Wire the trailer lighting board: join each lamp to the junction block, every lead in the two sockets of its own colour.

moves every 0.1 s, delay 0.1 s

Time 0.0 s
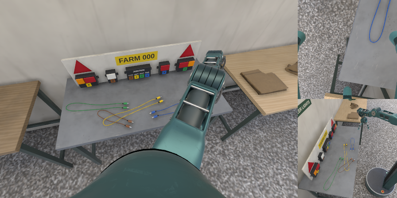C554 R569653357500600500505500600148t500416653i573542653m427542653e539574320

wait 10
R498501501500499500500
R492505507501495501500
R481513516503489501500
R468521525505483502500
R457527529505477503500e469537504
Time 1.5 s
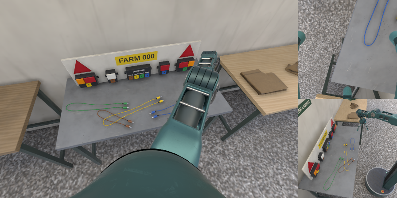C554 R563656362499600503494497600148t500416653i573542653m427542653e536577321

R447531530506472503500e463548503
R441532526506470503500
R441529520505470503500
R447526512504473503500
R456519507504478502500
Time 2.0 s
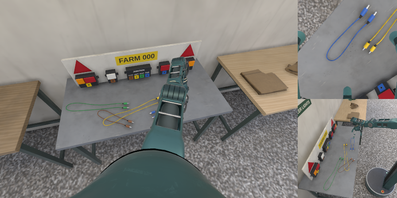C554 R535672374489599509447487584148t500416653i573542653m427542653e519597322

R469514502503484501500
R483507500502491501500
hold
hold
R501500501
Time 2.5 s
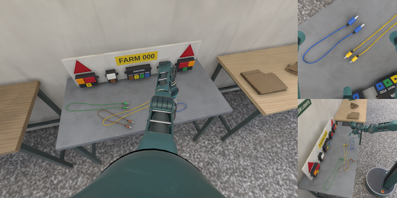C554 R524676376486599510431483571148t500416653i573542653m427542653e510608318

hold
R498501498500498500500t500504500i496498500m504498500
R493503493499494502500t500510500i492495500m508495500
R484507483499486505500t500512500i490494500m510494500
R471512471498474508500t500510500i491495500m509495500
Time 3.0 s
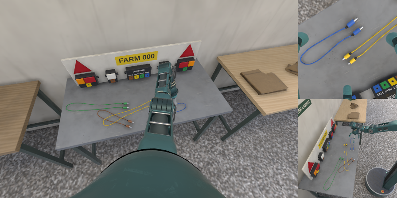C554 R522677374483598508428482567137t500423653i566538653m434538653e509610317

R459517459495464511500t500506500i491495500m509495500
R451520453492458512500t500505500i491495500m509495500
R447522450489455511500t500505500i491495500m509495500
R446522450487454508500t500506500i491495500m509495500
R446522451486454506500t500507500i490495500m510494500
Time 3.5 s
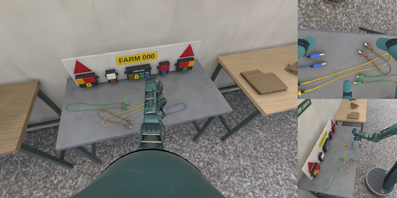C554 R495688348471592473405470502105t500435653i551530653m449530653e497631298

R445522450485454503500t500508500i490494500m510494500
R444522449484454499500t500508500i490494500m510494500
R443522448485454495500t500508500i490494500m510494500
R443522448487455492500t500508500i490494500m510494500
R443522448490455490500t500508500i489494500m511494500
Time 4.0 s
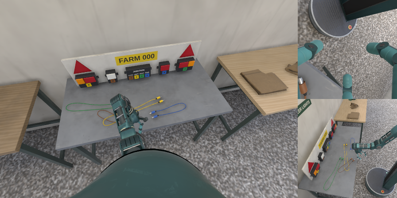C554 R470698323508580441425465443077t500447653i538522653m462522653e482635289

R446521450492457489500t500511500i489494500m511494500
R453518455495463489500t500512500i489493500m511494500
R462514464498471491500t500513500i489493500m511493500
R474509476499480495500t500513499i488493499m512493499
R485506486500488498500t500513499i494497499m506497499
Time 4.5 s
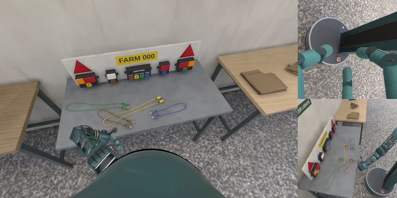C554 R448707300559567456470468410040t500464653i521512653m478512653e458632277

R494503494t500513500i495497500m505497500
R499501499500500500500t500512500i497498500m503498500
Rt500502500i496498499m504498499
Rt500511494i482490490m518490490
Rt500504500i499500500m501500500
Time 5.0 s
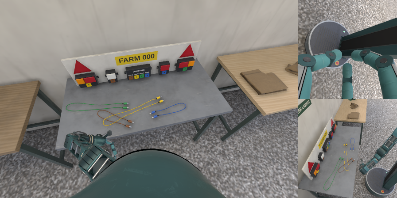C554 R445708298563566460475468408018t500480652i513508652m486508652e452629275

Rt500508497i493496496m507496496 B501500500
Rt500515493i483490488m517490488 B506500501
Rt500498502i505503503m495503503 B514500503
B523500506
Ri508505504 B531500508
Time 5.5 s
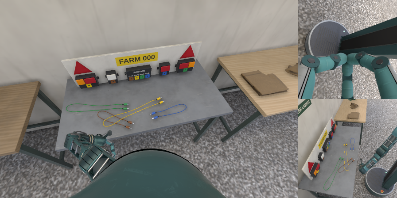C554 R446708299563567460475469408003t500488650i508505650m492505650e452629276

Ri504502501 B539500509
B546500511
B552501513
B558501514
B563501514
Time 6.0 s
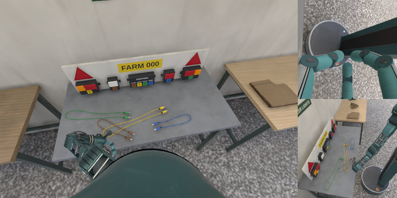C554 R446708298563567460475468408015t500484652i514508652m487508653e452629276

B567501514
B570501516
B573501516
B574501516
B573501516
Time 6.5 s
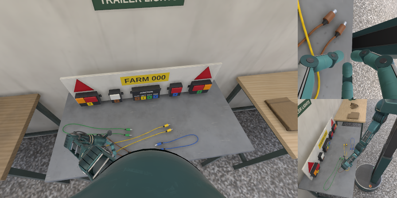C554 R446708298563566460475468408015t500484652i514508652m487508653e452629271

B572501516
B571501516
B568501516
B564501515
B559501513
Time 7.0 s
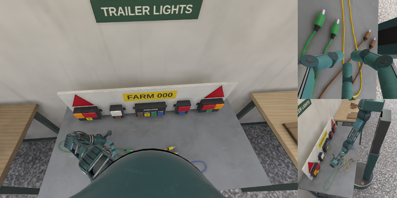C554 R446708298563566460475468409015t500484653i514508652m487508653e452629272

B554501511
B548501510
B541501509
B533500507
B525500504
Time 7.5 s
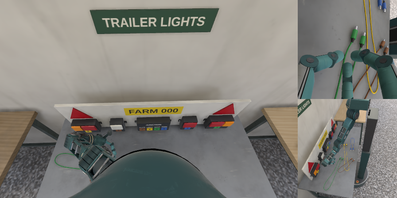C554 R446708298563566460475468409015t500484653i514508652m487508653e452629273

R500499498 B517500503
hold
hold
hold
hold
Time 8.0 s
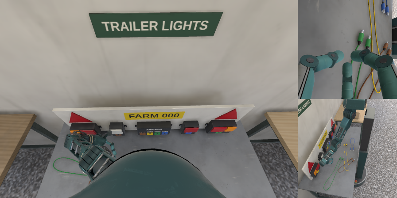C554 R446708298563566460475468409015t500484653i514508652m487508653e452629275

hold
hold
hold
hold
hold
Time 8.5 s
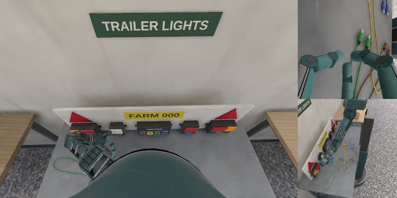C554 R446708298563566460475468409015t500484652i514508652m487508653e452629274

R499499493499496499500
R497499486498491499500
R495499475496484497500
R494500466494479496500
R498507465494478495500
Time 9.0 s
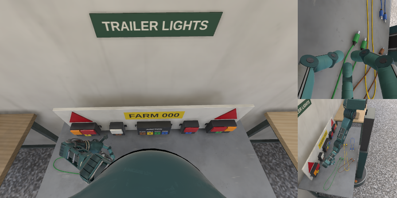C554 R444707291571563468490465407015t500484653i514508652m487508653e453632269

R504514469495482496500
R507516480497489497500
R507514490498495499500
R504508498
hold
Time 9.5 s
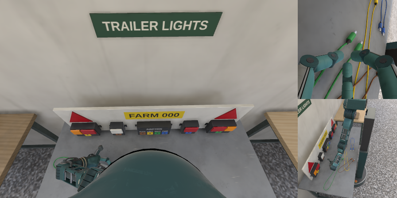C554 R447713280580557482509459409015t500484652i514508652m487508653e453635259

hold
hold
R508501497500499500500
R517503495500498499500
R525507494500495498500
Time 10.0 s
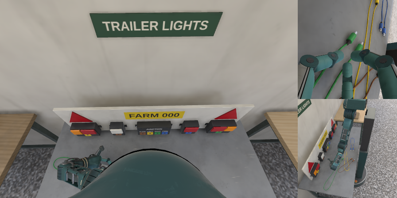C554 R449714279580557483510459409015t500484652i514508652m487508653e456636258

R525509495500494497500
R524512495
R519513496500498499500
R514511497
R509509498t500503500i498499501m503499500
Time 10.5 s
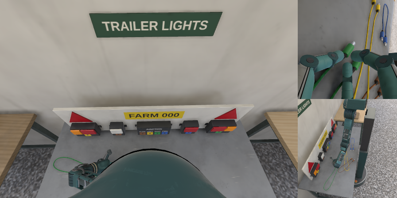C554 R460719277583555488514459410015t500484652i514508652m487508653e467642254

R506505499t500505500i497498501m504497500
R504503500t500505500i496498500m504497500
R504502500i495497500m502499500
R503502500t500499500i495497500m500500499
R503503500i497498499m500500499
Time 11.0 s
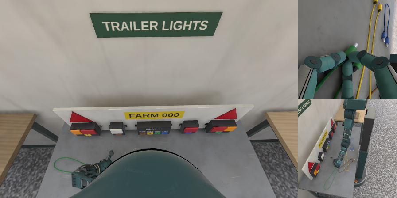C554 R462721277583555488515459410007t500488653i510506653m490506653e468643254

Rt500505498i495497497m506497498
R502504500m506497498
hold
hold
hold
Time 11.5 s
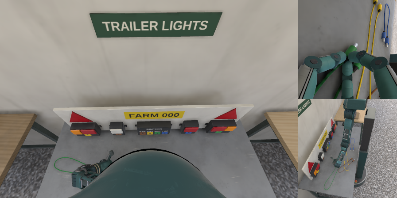C554 R462721277583555488514458410006t500488653i509505653m490506653e468643254

R502502500
R502501500500500500500
hold
R503500500
R502499500
R502499500
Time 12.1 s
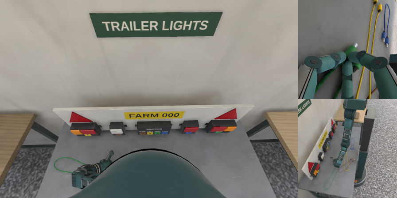C554 R463721277583555488515458410006t500488653i509505653m490506653e469643254

R501497500
R501496500
R500493500
R500490500
R500484500
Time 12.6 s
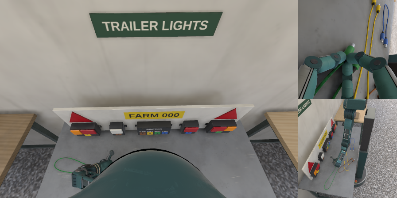C554 R463719277583555488515458410004t500488653i506504651m490506653e471644253

R500481500
R500483500
R500487500
R500492500
hold
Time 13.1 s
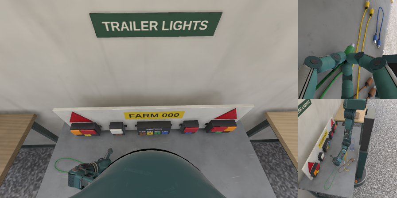C554 R463711277583555488515458410004t500488653i506504651m490506653e476646252

R500500500
hold
R500500500
R501499500501502505500
R502497500503505511500
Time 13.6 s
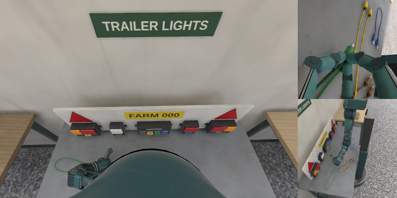C554 R463710277583555488515458410004t500488653i506504651m490506653e476646252

R507494501505511518500
R512492503505519522500
R517492506504527522500
R518493508504532520500
R517493509503534518500
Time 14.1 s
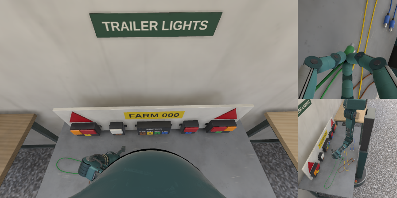C554 R467708278552580471497468405004t500488653i506504651m490506653e493649248

R517494509503535516500
R517494509503536514500
R517494510503537513500
R517493511503537512500
R518493512502537511500
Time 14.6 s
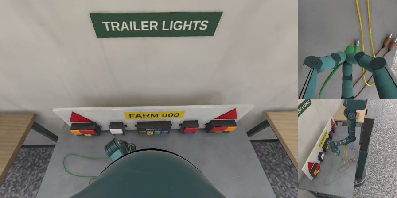C554 R475704283497591458443464426004t500488653i506504651m490506653e503649239

R519493513503537510500
R519493514503538510500
R520492514503538509500
R522492515504538509500
R524491516504538509500
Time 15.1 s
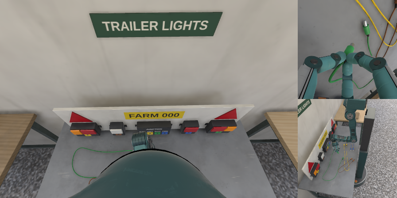C554 R483701290460589476416454470004t500488653i506504651m490506653e501648234

R525490516504538509500
R527489516505538509500
R529489517505538509500
R533488517506538509500
R536486517506537509500
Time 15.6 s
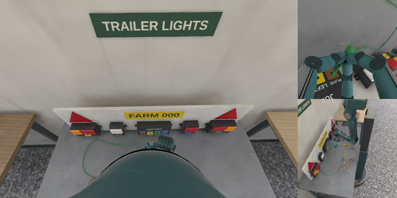C554 R497695300443580519424440523004t500488653i506504651m490506653e494648232

R540485516507537509500
R544485516507537509500
R548484514507538509500
R551482511508537510500
R554481507509536510500
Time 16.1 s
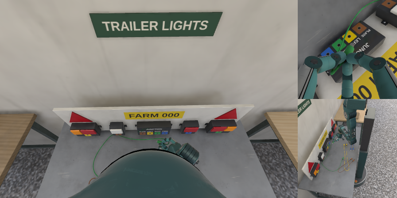C554 R520686310459565564464424554004t500488653i506504651m490506653e491648237

R556480504509534510500
R556480500509533510500
R556480496509531509500
R556480491509530509500
R555480487510529510500
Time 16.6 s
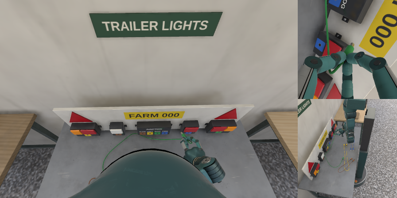C554 R551675311496548588512413548003t500488653i506504651m490506653e495649244

R553480483510527510500
R550480480510525509500
R543482480509522508500
R534485481508518507500
R524489485506513505500
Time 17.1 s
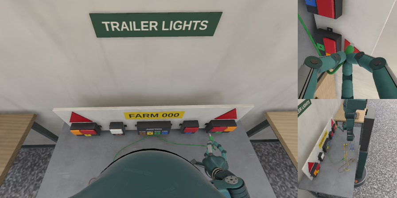C554 R577665302530535589543412520003t500488653i506504651m490506653e504649246

R515492489504509504500
R508495495502505502500
hold
R500500500
hold
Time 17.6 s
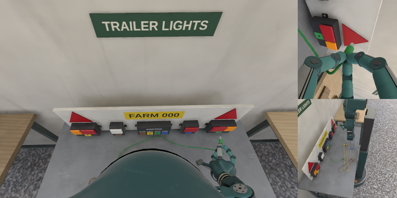C554 R583662298538532587549413510003t500488653i506504651m490506653e507649246

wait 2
R500503500e500503500
R500509500e500509500
R500516500e500516500
R499521500e499520500
R500526500e498522500
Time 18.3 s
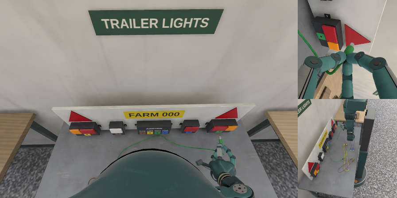C554 R583662298538532587549413510003t500488653i506504651m490506653e507649246

R500526500e499522500
R500524500e499522500
R500522500e500521500
R500520500e500521500
R500520500e500521500
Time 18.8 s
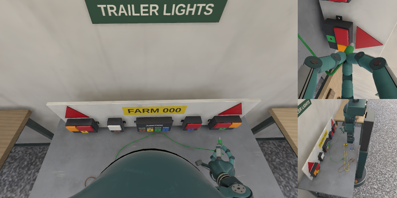C554 R583664298538532587549413510003t500488653i506504651m490506653e507649246

R500520500e500521500
R500521500e500521500
R500521500e500521500
R500520500e501521500
R500521500e500521500
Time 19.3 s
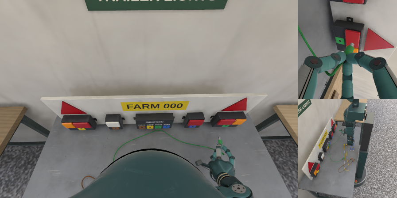C554 R583664298538532587549413510003t500488653i506503651m490506653e507649246

R500520500e501521500
R500520500e500521500
R500518500e501521500
R500513500e502520500
R500507500e502512500
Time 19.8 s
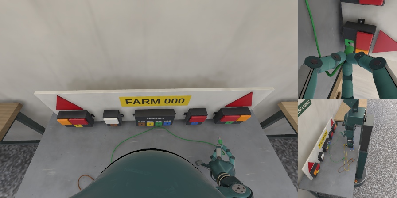C554 R583664298538532587549413510003t500488653i506503651m490506653e507649246

hold
hold
hold
hold
R507501503500499502500
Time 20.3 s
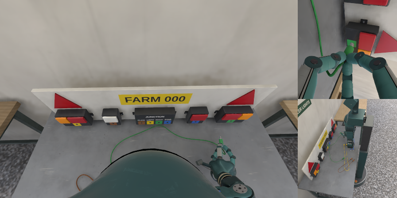C554 R583662298538532587549413510003t500488653i506503651m490506653e507649246

R517502507501497505500
R533504511501495510500
R544507515501494514500
R548509521501493515500
R545510525501494514500
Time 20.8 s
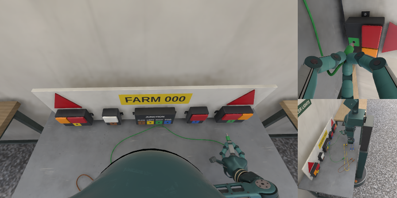C554 R598664303526535590561422513003t500488653i506503651m490506653e525645247

R536510527500496511500
R526510528500497509500
R516510525499498506500
R509507520499499503500
R503504512
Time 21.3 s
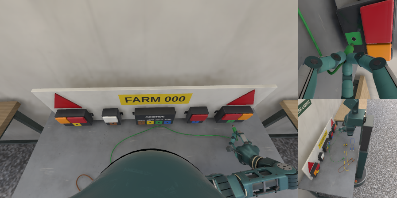C554 R612669317513538592572432517003t500488653i506503651m490506653e552630254

hold
hold
hold
R500501503
R500501507
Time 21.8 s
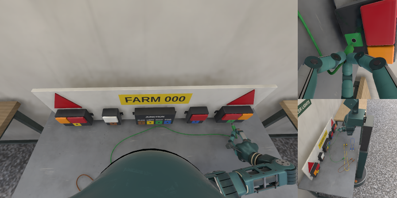C554 R613670319513538592572433518003t500488653i506503651m490506653e553629256

R500500508
R500500507
R500500505
R500500504
R500500503
